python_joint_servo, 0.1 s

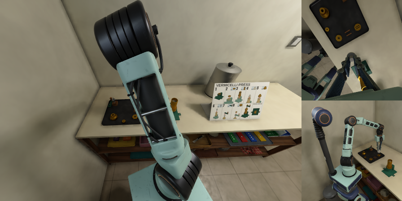R joints -27 27 -48 100 23 62 94, 503 -80 1028, 1 0 -100, 84 -54 1, 15. Torso joints 359. Base. Head -22 45. Camera -5 105 1498, 66 -27 -71, -38 -93 0
arm.servo_j([-0.468, 0.476, -0.830, 1.754, 0.403, 1.075, 1.649])
arm.gripper.move(0.015)
torso.move(0.359)
base.move(0.000, 0.000, 0.000)
head.move(-0.385, 0.784)

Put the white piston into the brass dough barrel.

arm.servo_j([-0.396, 0.439, -0.881, 1.782, 0.381, 1.091, 1.533])
arm.gripper.move(0.000)
